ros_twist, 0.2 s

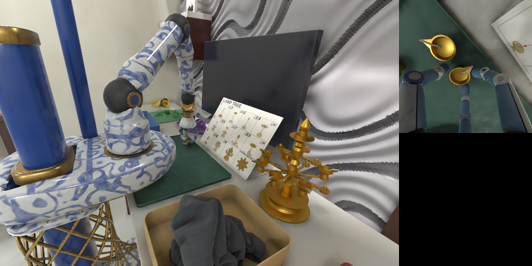R 392 238 816, 0 0 -100, 25 -97 0, 43, tips 0 -43 146, 20 12 147, -20 11 147. Base. Camera -2 -592 1255, 45 80 -39, 88 -48 4

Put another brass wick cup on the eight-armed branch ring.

twist: {linear: {x: 0.001, y: 0.000, z: -0.007}, angular: {x: 0.00, y: 0.00, z: 0.00}}
gripper: {position: 0.043}
thumb: {thumb_x: 0.000, thumb_y: 0.000, thumb_z: 0.000}
index: {index_x: 0.000, index_y: 0.000, index_z: 0.000}
middle: {middle_x: 0.000, middle_y: 0.000, middle_z: 0.000}
cmd_vel: {linear: {x: 0.000, y: 0.000}, angular: {z: 0.00}}
